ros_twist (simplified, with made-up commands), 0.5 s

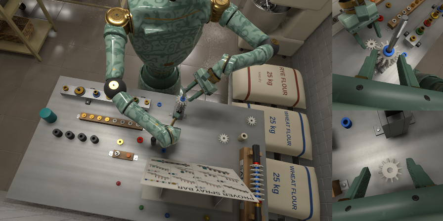R 537 -108 50, -44 24 -87, 49 87 -1, 70. L 460 -6 216, 12 -70 -70, -99 -15 -1, 38. Base. Camera 850 -275 1029, -38 17 -91, 27 96 6

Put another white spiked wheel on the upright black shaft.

right_twist: {linear: {x: -0.002, y: -0.001, z: -0.058}, angular: {x: 0.00, y: 0.00, z: -0.01}}
right_gripper: {position: 0.070}
left_twist: {linear: {x: -0.030, y: 0.214, z: 0.031}, angular: {x: 0.00, y: 0.00, z: 0.00}}
left_gripper: {position: 0.038}
cmd_vel: {linear: {x: 0.000, y: 0.000}, angular: {z: 0.000}}
